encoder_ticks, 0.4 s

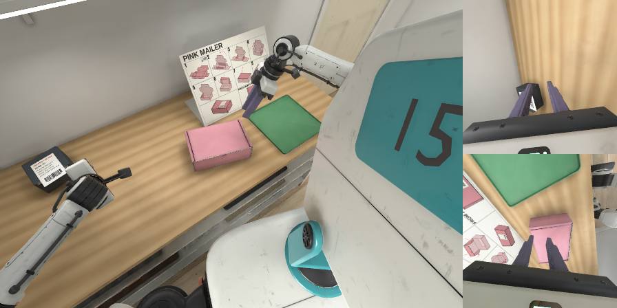R joints 103 24 -100 61 -60 77 -39, 597 -88 157, 4 38 -93, -96 26 7, 34. L joints 76 89 -80 127 44 -70 -18, 489 460 117, 64 31 -70, -64 -28 -71, 40. Torso joints 293. Base. Camera 65 147 744, 52 -18 -84, -28 -96 3
3225,2317,910,2742,1361,2926,1602,34,2915,3059,1137,3495,2553,1255,1838,40,293,0,0,2048

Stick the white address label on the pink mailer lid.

3240,2334,908,2762,1368,2969,1442,34,2949,3170,1008,3436,2374,1429,1916,40,289,0,0,2048
